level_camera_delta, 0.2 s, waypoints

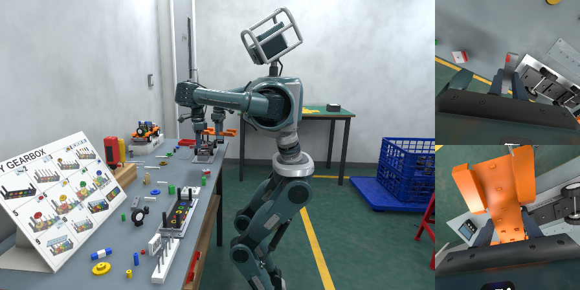R 8 386 1625, 1 100 0, -33 1 -94, 58. L -98 382 1348, 0 100 -1, -17 1 99, 19. Base. Camera 1298, 0 27 96, 100 1 0

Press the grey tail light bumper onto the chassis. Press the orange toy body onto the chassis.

R500500500500500500490 L514509548501523501481
